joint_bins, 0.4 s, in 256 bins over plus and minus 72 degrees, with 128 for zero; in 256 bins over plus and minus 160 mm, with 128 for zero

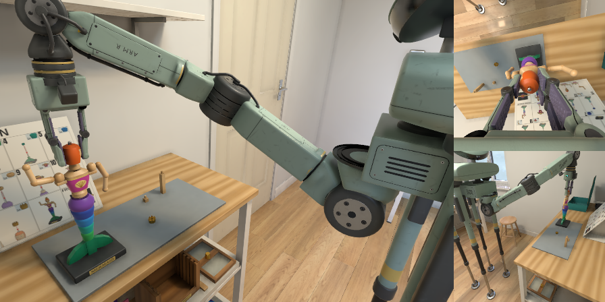R joints -1 118 -79 55 -72 114 -102, 725 307 282, 0 0 -100, 29 96 0, 30. Torso joints 601. Base. Camera 214 548 498, 48 -79 -39, -84 -54 5

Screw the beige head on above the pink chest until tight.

129 132 120 129 136 124 209 48 129 128 128 128
